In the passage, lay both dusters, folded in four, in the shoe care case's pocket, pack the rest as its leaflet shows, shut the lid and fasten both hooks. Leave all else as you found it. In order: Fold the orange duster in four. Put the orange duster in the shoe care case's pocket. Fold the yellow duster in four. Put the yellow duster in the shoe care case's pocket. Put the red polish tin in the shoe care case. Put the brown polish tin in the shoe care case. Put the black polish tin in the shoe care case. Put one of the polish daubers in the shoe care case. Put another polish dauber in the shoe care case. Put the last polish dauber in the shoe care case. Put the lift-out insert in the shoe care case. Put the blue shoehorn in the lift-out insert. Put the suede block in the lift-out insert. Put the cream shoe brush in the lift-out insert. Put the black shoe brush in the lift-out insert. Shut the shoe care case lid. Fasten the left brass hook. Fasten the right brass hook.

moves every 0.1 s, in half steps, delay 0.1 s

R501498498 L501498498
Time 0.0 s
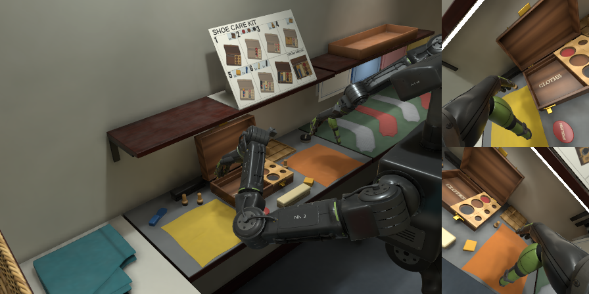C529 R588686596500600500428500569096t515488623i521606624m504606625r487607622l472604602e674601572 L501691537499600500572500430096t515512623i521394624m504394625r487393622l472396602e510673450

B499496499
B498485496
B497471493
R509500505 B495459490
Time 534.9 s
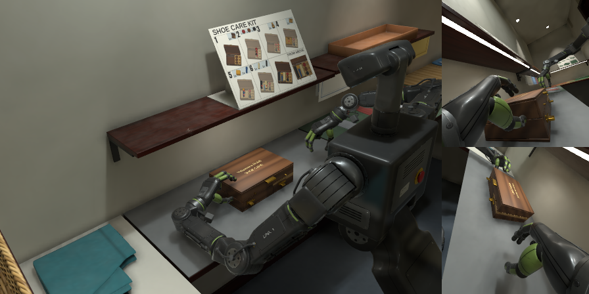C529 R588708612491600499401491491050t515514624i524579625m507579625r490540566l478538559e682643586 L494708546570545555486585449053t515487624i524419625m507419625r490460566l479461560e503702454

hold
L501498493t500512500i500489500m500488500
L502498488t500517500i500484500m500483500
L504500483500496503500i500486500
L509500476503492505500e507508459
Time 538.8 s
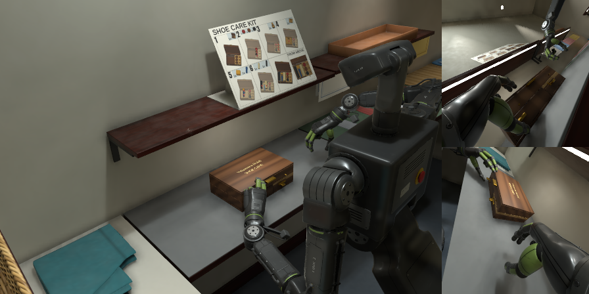C529 R588708611491600499401491491050t515514624i524579625m507579625r490540566l478538559e681643586 L517714543492544590476586456088t515505624i524402625m507402625r490460566l479461560e548718424

L493498509
L493498509
L492498507
L493494505
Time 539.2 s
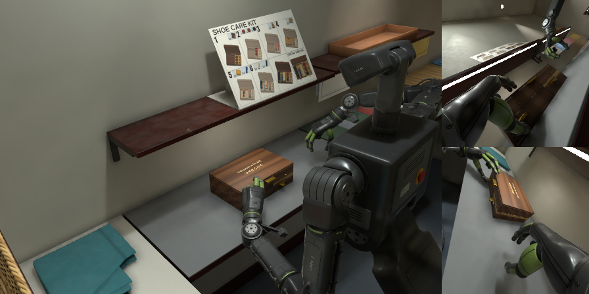C529 R588708612491600499401491491050t515514624i524579625m507579625r490540566l478538559e681643586 L516713545492544590476586456088t515505624i524402625m507402625r490460566l479461560e546718426

L496492502
L496490499
L497490498
L497490498
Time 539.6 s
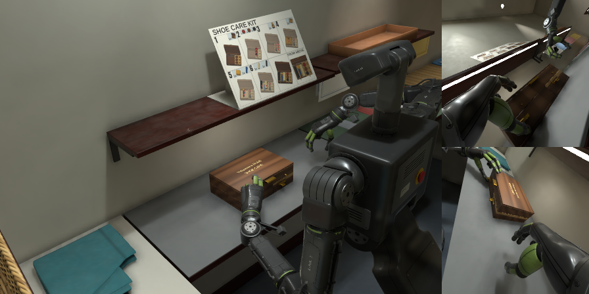C529 R588708611491600499401491491050t515514624i524579625m507579625r490540566l478538559e681643586 L515712546492544590476586456088t516505624i524402625m507402625r490460566l479461560e545718427

L497490498t499499500
L497488498
L498488499
L498490499t498499500
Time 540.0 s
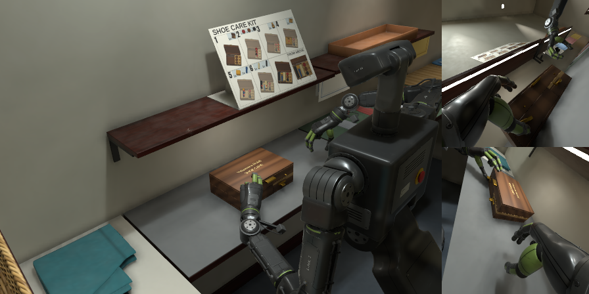C529 R588708612491600499401491491050t515514624i524579625m507579625r490540566l478538559e681643586 L515710546492544590476586456088t516505624i524402625m507402625r490460566l479461560e543718426

L500490497e485496493
L501490498t499498501e485496493
L502488501e491498498
L502488501
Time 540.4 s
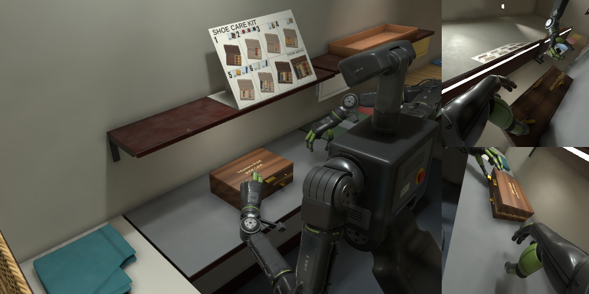C529 R588708611491600499401491491050t515514624i524579625m507579625r490540566l478538559e681644586 L515708546492544590476586456088t514505624i524402625m507402625r490460566l479461560e541717425

L502490501
L502492501
L503492500t501499500
L504490501
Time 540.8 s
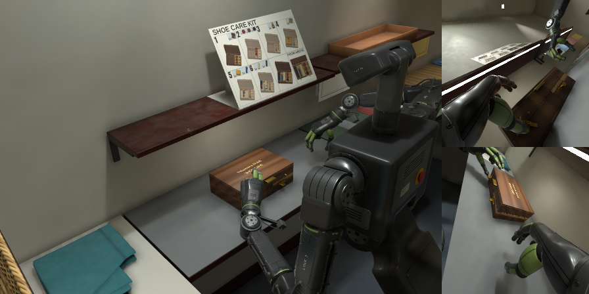C529 R588708612491600499401491491050t515514624i524579625m507579625r490540566l478538559e681644586 L516706546492544589476586456088t514505625i524402625m507402625r490460566l479461560e540717425

L503492502
L503494502
L503494500
L501496498
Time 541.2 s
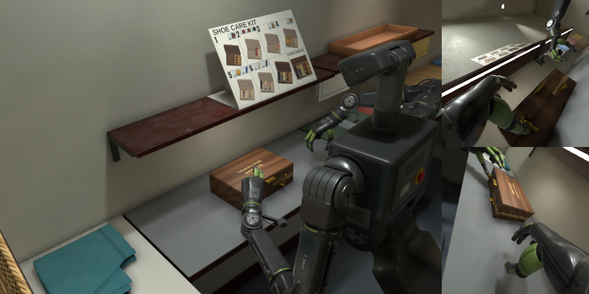C529 R588708612491600499401491491050t515514624i524579625m507579625r490540566l478538559e681644586 L516705547492544589476586456088t514505624i524402625m507402625r490460566l479461560e539717425

Lt501499500
hold
hold
L500498500
hold
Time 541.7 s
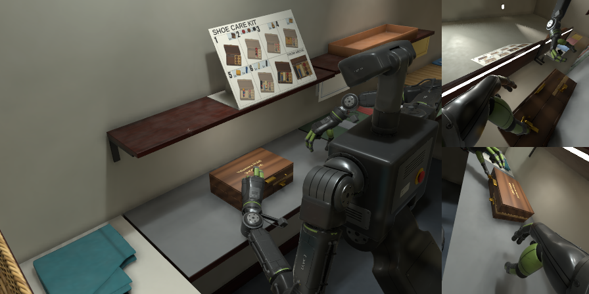C529 R588708612491600499401491491050t515514624i524579625m507579625r490540566l478538559e681644586 L517705547492544590476586456088t515505624i524402625m507402625r490460566l479461560e538717425

L503496500
L503496500t501499500
L503496502
L503496502
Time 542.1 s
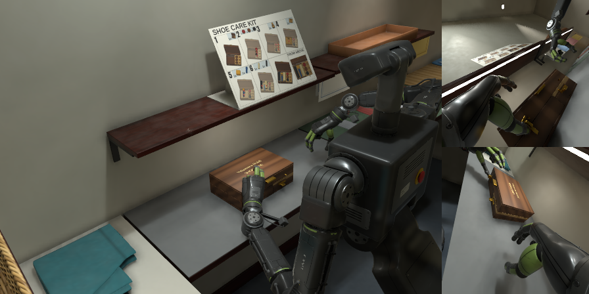C529 R588708612491600499401491491050t515514624i524579625m507579625r490540566l478538559e681644586 L517704548492544589476586456088t515505624i524402625m507402625r490460566l479461560e538717425

L503494502t502498500
hold
L503496500
hold
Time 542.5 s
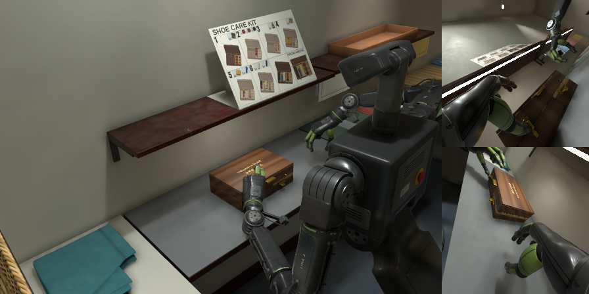C529 R588708612491600499401491491050t515514624i524579625m507579625r490540566l478538559e681644586 L518704548492544589476586456087t515505624i524402625m507402625r490460566l479461560e538717426

hold
Lt501498501
hold
hold
L500500500t502498501
L502500501
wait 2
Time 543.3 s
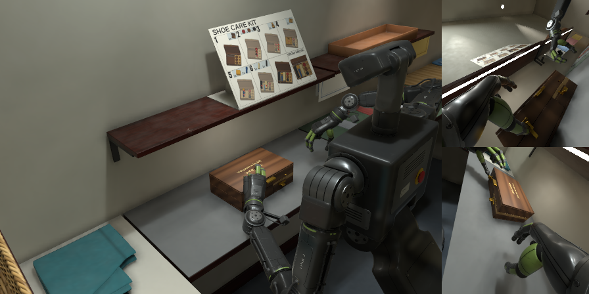C529 R588708611491600499401491491050t515514624i524579625m507579625r490540566l478538559e681644586 L518704548492544589476586455088t514505624i524402625m507402625r490460566l479461560e537717426

L500498497t503497501
L498500496
L498500493
L499500489
L505502484
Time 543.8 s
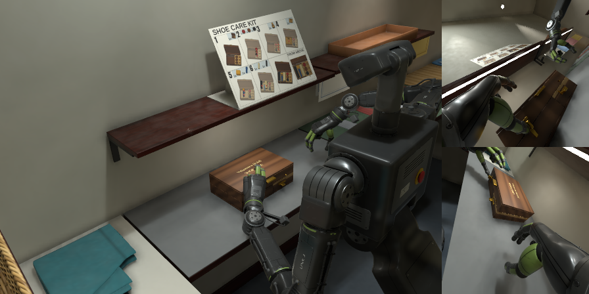C529 R588708612491600499401491491050t515514624i524579625m507579625r490540566l478538559e681644586 L518704548492544589476586455087t515504625i524402625m507402625r490460566l479461560e538717425

L513504480t502499500
L524506489t500501499
L534508502t499502499
L542512518t498502499
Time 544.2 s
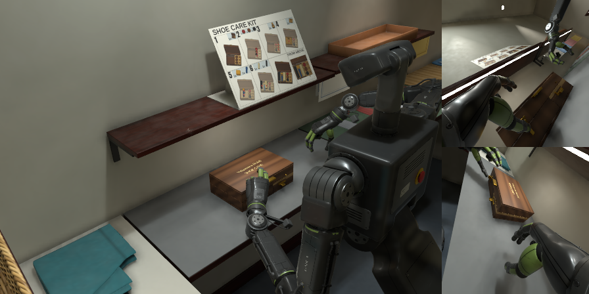C529 R588708611491600499401491491050t515514624i524579625m507579625r490540566l478538559e681644586 L521705545492544590476586456086t517503625i524402625m507402625r490460566l479461560e542717423

L549512532
L551512538
L553512540
L553512542e512508533
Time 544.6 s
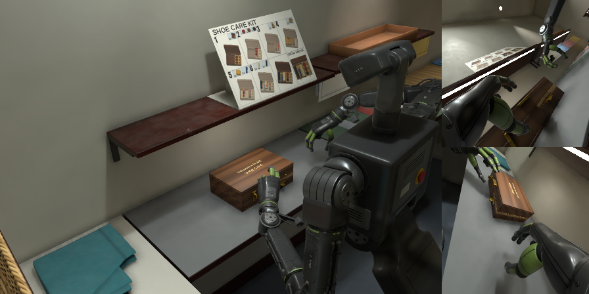C529 R588708612491600499401491491050t515514624i524579625m507579625r490540566l478538559e681644586 L532708551492544590476586456087t515504624i524402625m507402625r490460566l479461560e547719427

L552510544e497506533
L549510544e493506535
L547510543e504506537
L538508536e514504534
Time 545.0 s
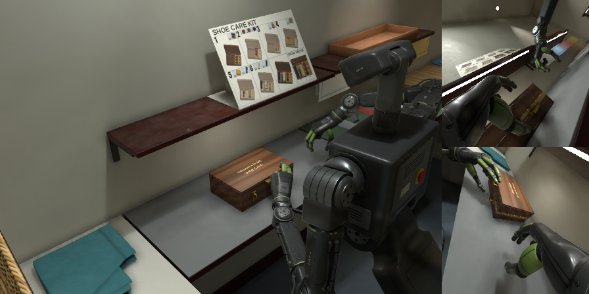C529 R588708612491600499401491491050t515514624i524579625m507579625r490540566l478538559e681644586 L543711561492544590476586456088t515505624i524402625m507402625r490460566l479461560e548720434

L526506528e515504530
L513506523e511504524
L506504518e508502522
L503502512e505500517
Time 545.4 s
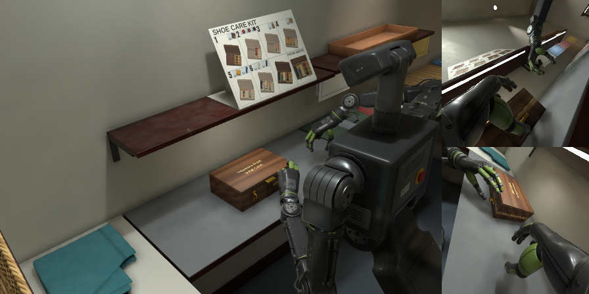C529 R588708612491600499401491491050t515514624i524579625m507579625r490540566l478538559e681644586 L549713568492544590477586456088t515505624i524402625m507402625r490460566l479461560e551721441

L504500508e504500511
L502500504e502500507
Le500500503
hold
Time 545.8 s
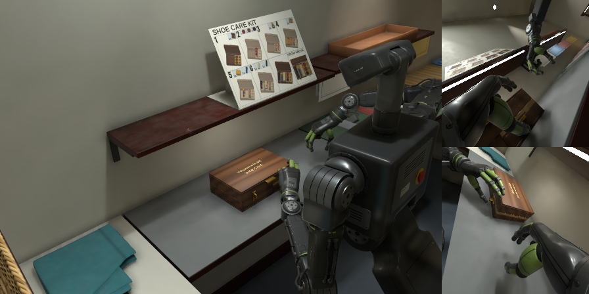C529 R588708612491600499401491491050t515514624i524579625m507579625r490540566l478538559e681643586 L550713571492544590476586456088t515505624i524402625m507402625r490460566l479461560e552721443

hold
L496500499
L494500501
L492498504
L489498507
